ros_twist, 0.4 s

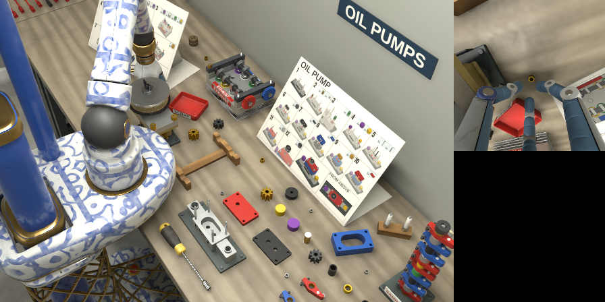R 334 354 58, 0 -1 -100, 77 64 0, 26, tips 0 -21 147, 18 10 147, -18 11 146. Base. Camera -187 -869 1236, 38 55 -74, 83 -56 1

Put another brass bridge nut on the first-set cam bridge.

twist: {linear: {x: -0.001, y: 0.011, z: -0.048}, angular: {x: 0.00, y: 0.00, z: 0.37}}
gripper: {position: 0.026}
thumb: {thumb_x: 0.000, thumb_y: 0.000, thumb_z: 0.000}
index: {index_x: 0.000, index_y: 0.000, index_z: 0.000}
middle: {middle_x: 0.000, middle_y: 0.000, middle_z: 0.000}
cmd_vel: {linear: {x: 0.000, y: 0.000}, angular: {z: 0.000}}
